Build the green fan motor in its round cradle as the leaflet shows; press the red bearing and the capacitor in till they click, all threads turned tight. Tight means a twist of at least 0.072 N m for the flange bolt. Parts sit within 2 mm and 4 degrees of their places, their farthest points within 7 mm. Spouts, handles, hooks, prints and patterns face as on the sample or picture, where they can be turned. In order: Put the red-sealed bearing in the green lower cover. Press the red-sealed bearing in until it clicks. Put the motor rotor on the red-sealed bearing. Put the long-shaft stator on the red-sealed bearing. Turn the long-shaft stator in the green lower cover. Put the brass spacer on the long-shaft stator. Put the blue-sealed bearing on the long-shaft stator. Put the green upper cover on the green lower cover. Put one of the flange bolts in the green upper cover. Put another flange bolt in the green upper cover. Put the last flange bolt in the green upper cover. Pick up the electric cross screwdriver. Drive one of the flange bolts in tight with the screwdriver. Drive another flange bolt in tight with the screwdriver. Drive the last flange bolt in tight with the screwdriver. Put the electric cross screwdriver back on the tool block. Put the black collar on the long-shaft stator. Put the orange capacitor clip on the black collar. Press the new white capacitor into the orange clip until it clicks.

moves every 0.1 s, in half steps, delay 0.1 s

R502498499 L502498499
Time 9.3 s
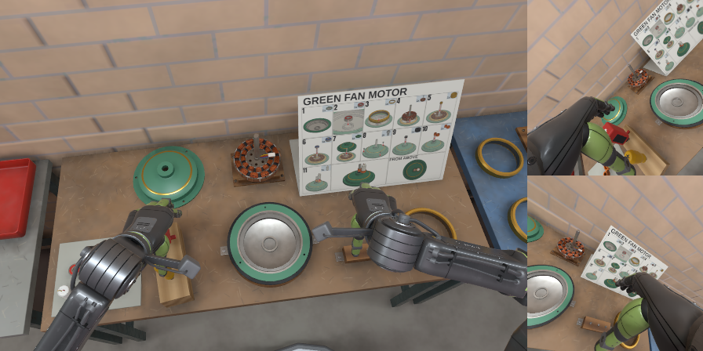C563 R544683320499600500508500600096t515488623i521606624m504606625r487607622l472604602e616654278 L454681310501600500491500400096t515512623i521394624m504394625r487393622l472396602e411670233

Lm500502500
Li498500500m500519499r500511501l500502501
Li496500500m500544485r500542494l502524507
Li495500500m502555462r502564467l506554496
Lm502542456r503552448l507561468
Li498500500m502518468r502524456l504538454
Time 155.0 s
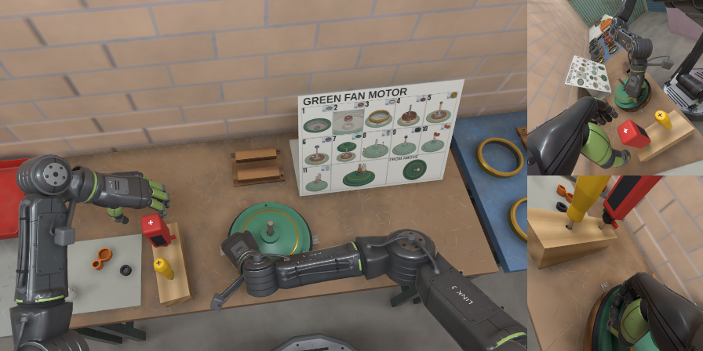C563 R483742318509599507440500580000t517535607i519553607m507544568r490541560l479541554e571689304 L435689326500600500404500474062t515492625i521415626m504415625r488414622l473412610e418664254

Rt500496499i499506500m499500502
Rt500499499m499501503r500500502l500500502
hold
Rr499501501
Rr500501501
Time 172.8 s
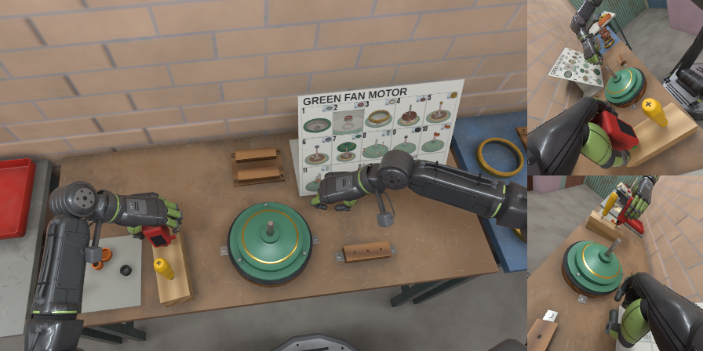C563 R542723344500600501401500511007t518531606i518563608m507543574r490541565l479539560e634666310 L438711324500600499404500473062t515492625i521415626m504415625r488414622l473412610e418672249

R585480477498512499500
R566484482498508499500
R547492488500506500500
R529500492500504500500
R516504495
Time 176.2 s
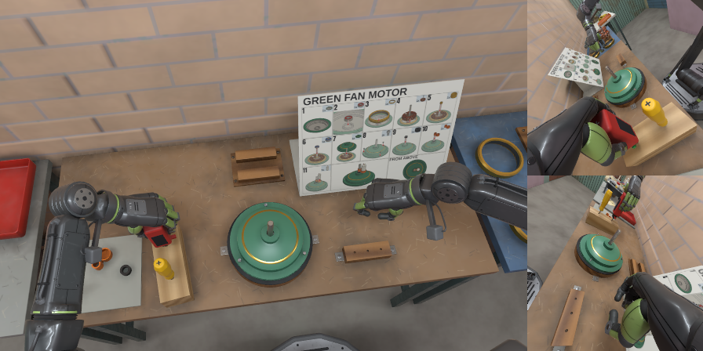C563 R564719339500600500403500522007t518531606i518563608m507543574r491540566l479539560e653663298 L437712324500600499404500473035t516478624i519428625m504428625r487435621l473433609e418672249

hold
hold
Lt505453478i497530489r499497502l500495500
Lm499518494r500485502l501487500
Lr500483502l501487500
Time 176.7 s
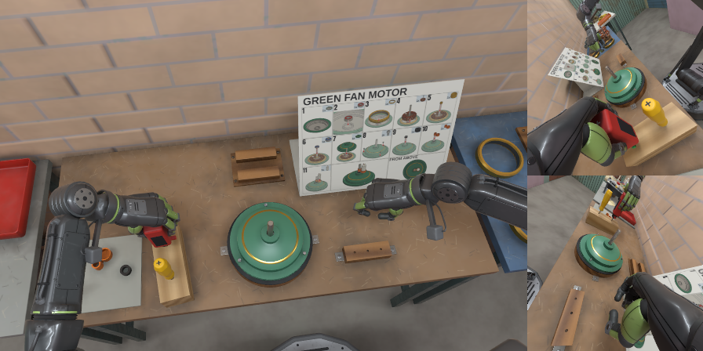C563 R564719339500600500403500522007t518531606i518563608m507543574r491540566l479539560e653663298 L437711324500600499404500473035t515478624i524429626m505428625r488439621l473431609e418672249

Lr500484501l501491500
Lr500484500l500494500
Ll499495500
Ll499495500
Lt507453478l499496500
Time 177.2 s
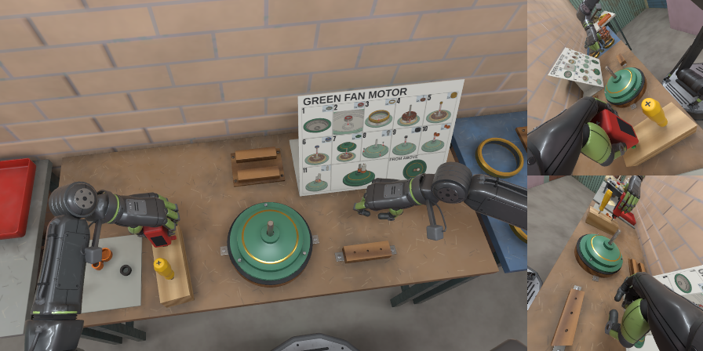C563 R564719339500600500403500522007t518531606i518563608m507543574r491540566l479539560e653663298 L437711324500600499404500473035t514478624i524429626m505428626r488413622l473416609e418672249

hold
hold
L503478499
L503456499
L501436498e496474507
L502428496499498502500e497472510
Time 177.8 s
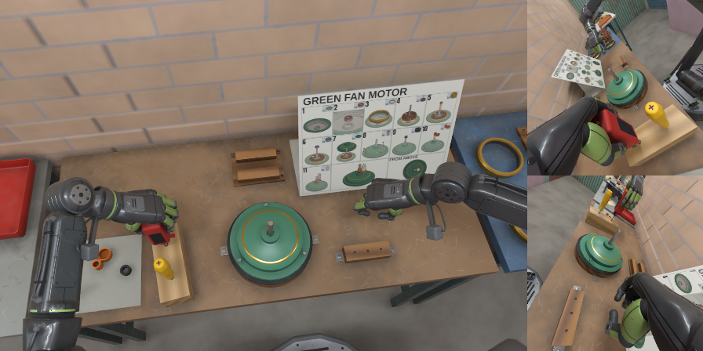C563 R564719339500600500403500522007t518531606i518563608m507543574r491540566l479539560e653663298 L437706325500600499404500473035t515478624i524429626m505428626r488412622l472413609e418671249

L502424496
L509430496
L536446492502498501500
L570466487502496501500
L595482482500492500500
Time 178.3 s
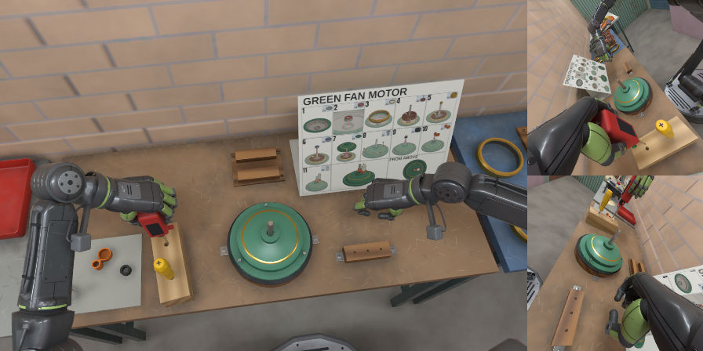C563 R564719339500600500403500522007t518531606i518563608m507543574r491540566l479539560e653662298 L442690324500600500404500471035t515478624i524429626m504428626r488412622l472413609e417665251

L608490480500492500500
L610494479503492499500
L610498481503492499500
L600504482501492498500e506506514
L586508486501494498500
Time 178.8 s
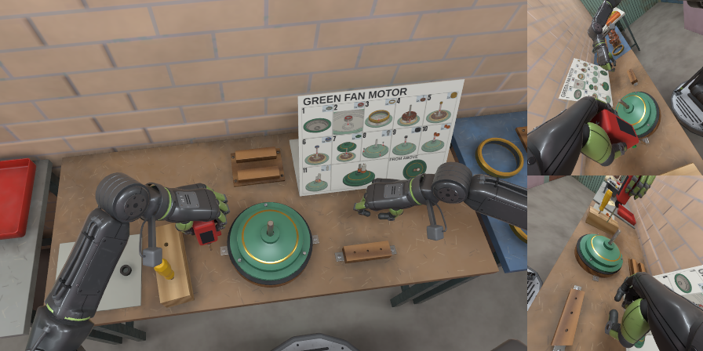C563 R564719339500600500403500522007t518531606i518563608m507543574r491540566l479539560e653663298 L471689319500600500407500464035t515478624i524429626m505427626r488412622l472413609e418667251

L555516490
L526524493
L509522496
L501514498
L499506497
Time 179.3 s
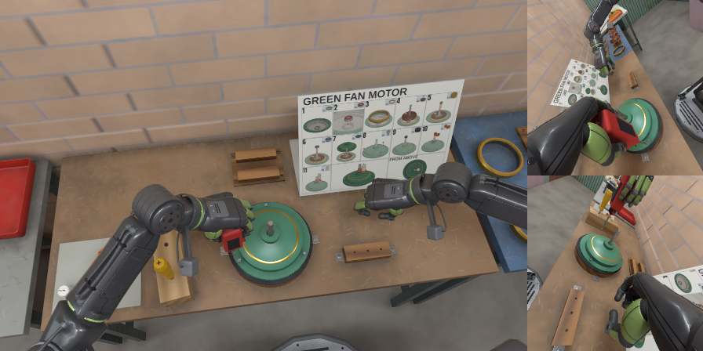C563 R564719339500600500403500522007t518531606i518563608m507543574r491540566l479539560e653663298 L481695317500600500407500463035t515478624i524429626m504427626r488412622l472413609e419669253

L501500498500498500500
hold
hold
L505500491
L510504485
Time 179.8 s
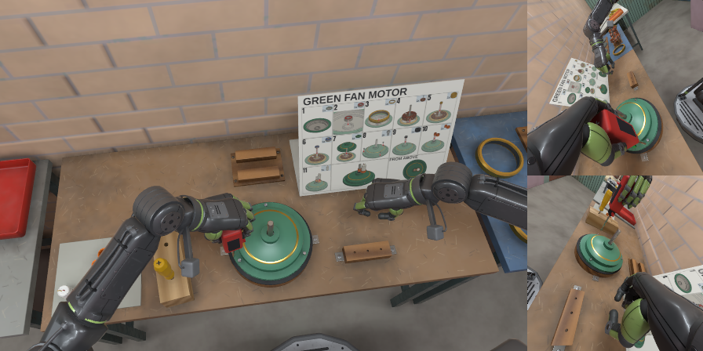C563 R564719339500600500403500522007t518531606i518563608m507543574r491540566l479539560e653663298 L481696317500600500408500462035t515478624i524429626m504427626r488412622l472413609e419670252

L510504485
L506502488
L504500493
hold
hold
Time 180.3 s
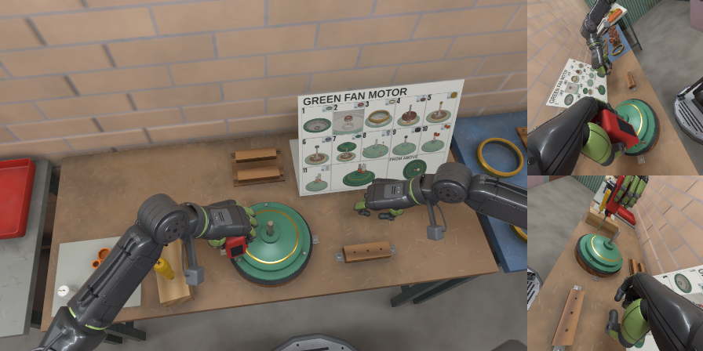C563 R564719339500600500403500522007t518531606i518563608m507543574r491540566l479539560e653663298 L483698315500600500408500462035t515478624i524429626m504427626r488412622l472413609e418670250

L503498499
L504500502
L505500503
L505500503
L505498503
L504498502
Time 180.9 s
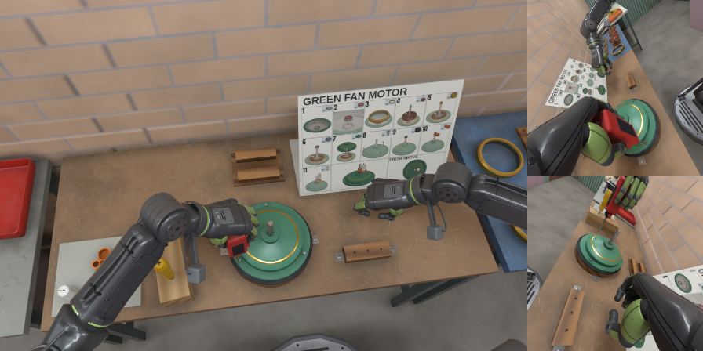C563 R564719339500600500403500522007t518531606i518563608m507543574r491540566l479539560e653663298 L483699316500600500408500462035t515478624i524429626m504427626r488412622l472413609e419671251

L504500502
L505502503
L504504500
L503508499
L501510498
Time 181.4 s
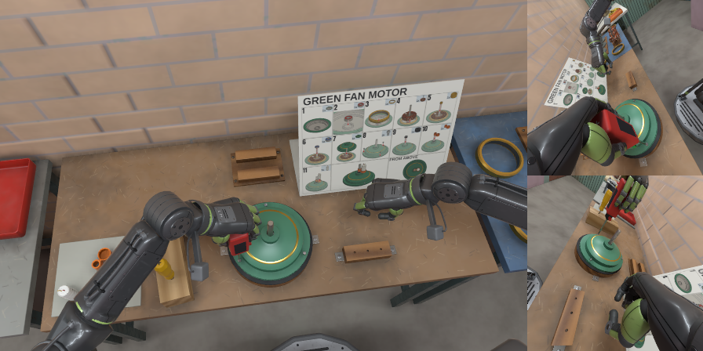C563 R564719339500600500403500522007t518531606i518563608m507543574r491540566l479539560e653663298 L484700317500600500408500462035t515478624i524429626m504427626r488412622l472413609e419671252

L502508496
L500510496
hold
hold
hold
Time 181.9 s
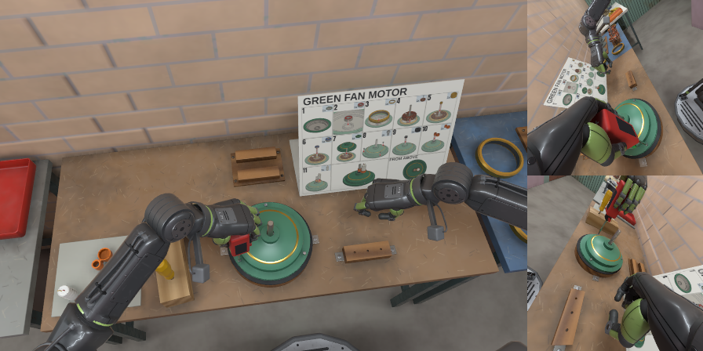C563 R565719339499600500403499522007t518531606i518563608m507543574r491540566l479539560e653663298 L485701317500600500408500462035t515478624i524428626m504427626r488412622l472413609e419672252

hold
hold
hold
hold
hold
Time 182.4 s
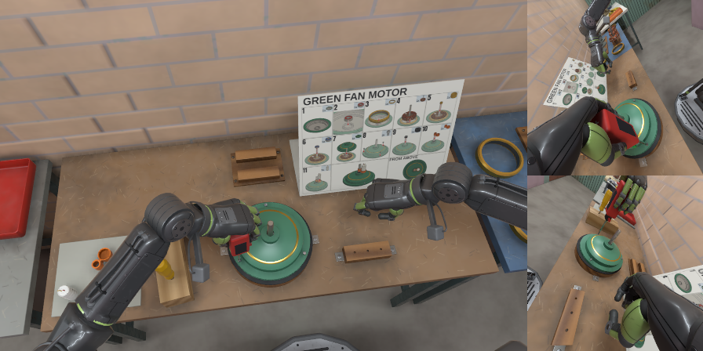C563 R565719339499600500403500522007t518531606i518563608m507543574r491540566l479539560e653663298 L484701317500600500408500462035t515478624i524428626m505427626r488412622l472413609e419672252

L499510497
hold
hold
hold
hold
